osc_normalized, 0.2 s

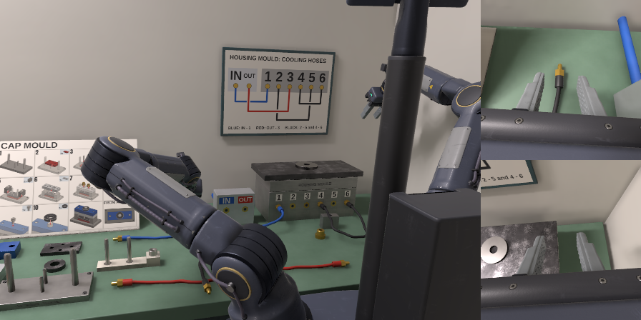R 633 -400 368, 71 0 -71, -1 -100 0, 40. L 658 253 83, 75 -5 -66, -7 -100 -1, 42. Base. Camera -525 389 526, 93 -26 -25, -26 -97 4

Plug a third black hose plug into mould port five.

[0.000, 0.000, 0.000, 0.000, 0.000, 0.000, 0.26, 0.021, -0.003, -0.030, 0.000, 0.000, 0.000, 0.28, 0.000, 0.000, 0.000]
